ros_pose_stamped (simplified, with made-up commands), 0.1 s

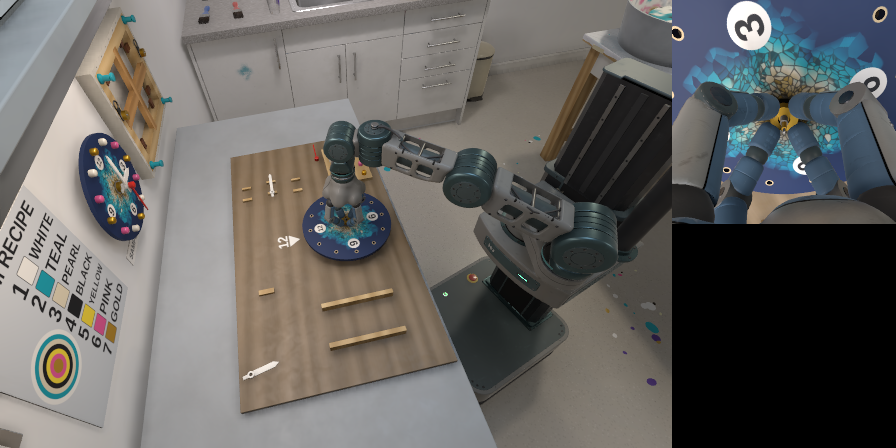R 480 -275 66, 0 0 -100, -16 99 0, 18, tips 0 -19 157, 19 0 157, 0 18 157, -18 0 157. Base. Camera 786 300 839, -27 -57 -77, -87 50 -6
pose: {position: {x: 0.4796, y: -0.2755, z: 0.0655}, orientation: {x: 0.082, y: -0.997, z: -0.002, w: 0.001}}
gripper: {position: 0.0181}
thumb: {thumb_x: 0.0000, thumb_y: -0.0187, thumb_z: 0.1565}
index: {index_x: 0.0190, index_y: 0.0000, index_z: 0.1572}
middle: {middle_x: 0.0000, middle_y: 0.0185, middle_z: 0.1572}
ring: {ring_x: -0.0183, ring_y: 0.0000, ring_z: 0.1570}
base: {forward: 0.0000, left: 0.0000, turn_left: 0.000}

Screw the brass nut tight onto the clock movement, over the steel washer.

pose: {position: {x: 0.4796, y: -0.2753, z: 0.0656}, orientation: {x: -0.148, y: -0.989, z: -0.002, w: 0.000}}
gripper: {position: 0.0031}
thumb: {thumb_x: 0.0000, thumb_y: -0.0037, thumb_z: 0.1490}
index: {index_x: -0.0055, index_y: 0.0000, index_z: 0.1432}
middle: {middle_x: 0.0000, middle_y: -0.0055, middle_z: 0.1432}
ring: {ring_x: 0.0057, ring_y: 0.0000, ring_z: 0.1430}
base: {forward: -0.0002, left: 0.0000, turn_left: 0.000}
